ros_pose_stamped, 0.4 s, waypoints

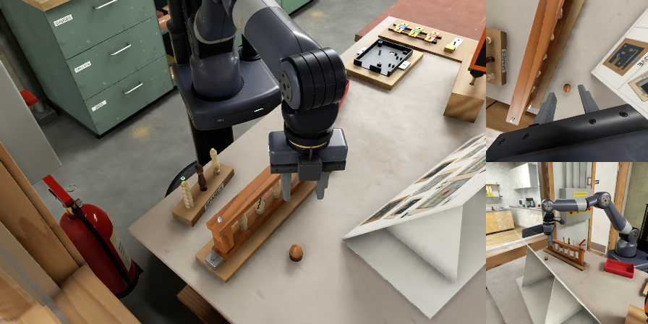R 665 -17 1048, 0 0 -100, 33 94 0, 44. Camera 1033 -223 1561, -67 19 -72, 34 94 -7
pose: {position: {x: 0.6652, y: -0.0172, z: 1.0483}, orientation: {x: -0.167, y: -0.986, z: 0.002, w: 0.001}}
gripper: {position: 0.0444}

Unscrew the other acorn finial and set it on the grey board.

pose: {position: {x: 0.6136, y: 0.0235, z: 1.0788}, orientation: {x: -0.503, y: -0.864, z: 0.003, w: 0.001}}
